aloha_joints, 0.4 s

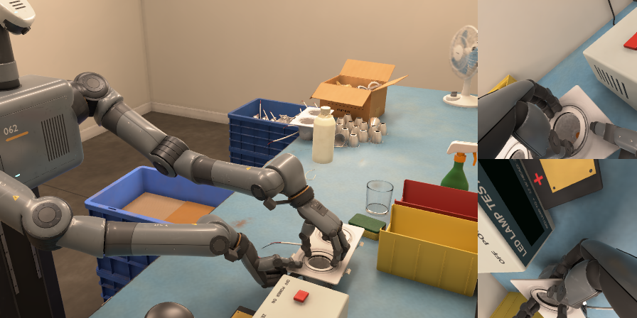R joints 62 4 -52 39 -143 28 19, 743 158 79, 86 52 1, 1 1 -100, 0, tips 16 34 124, 24 52 123, 6 44 75, -13 40 67. L joints 52 15 -14 52 16 -62 16, 786 212 99, 3 0 -100, -100 2 -3, 50, tips 17 -13 124, 27 -80 125, 6 -79 125, -13 -40 67. Torso joints 605. Camera 1068 -691 770, -44 80 -41, 88 48 -2
[0.902, 0.266, -0.238, 0.915, 0.283, -1.078, 0.285, 0.52, 0.017, -0.013, 0.124, 0.027, -0.080, 0.125, 0.006, -0.079, 0.125, -0.013, -0.040, 0.067, 1.076, 0.072, -0.910, 0.676, -2.503, 0.490, 0.337, 0.00, 0.016, 0.034, 0.124, 0.024, 0.052, 0.123, 0.006, 0.044, 0.075, -0.013, 0.040, 0.067, 0.605]

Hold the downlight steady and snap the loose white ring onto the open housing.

[0.817, 0.290, -0.207, 1.154, 0.240, -1.150, 0.309, 0.94, 0.017, 0.008, 0.123, 0.028, -0.100, 0.125, 0.006, -0.102, 0.124, -0.013, -0.040, 0.067, 1.075, 0.074, -0.911, 0.682, -2.507, 0.493, 0.341, 0.00, 0.016, 0.033, 0.124, 0.024, 0.054, 0.123, 0.006, 0.044, 0.074, -0.013, 0.040, 0.067, 0.605]
